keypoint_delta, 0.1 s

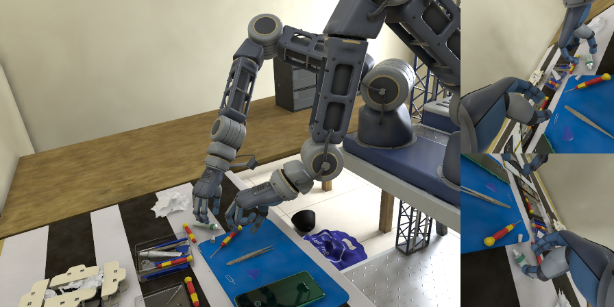R -111 514 751, -9 99 -7, -56 -11 -82, 30, tips 12 18 104, 20 61 105, 5 61 105, -8 34 56. L -22 454 608, -31 95 -4, 95 31 -1, 24, tips 13 -21 105, 20 -57 105, 5 -57 105, -8 -34 56. Camera 1225, -5 42 91, 99 11 0

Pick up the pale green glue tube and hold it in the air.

R489504497521499507515504499t500500500i500500500m500500499r500500500 L500500500504502500496499500t500500499i500500500m500500500r500500500
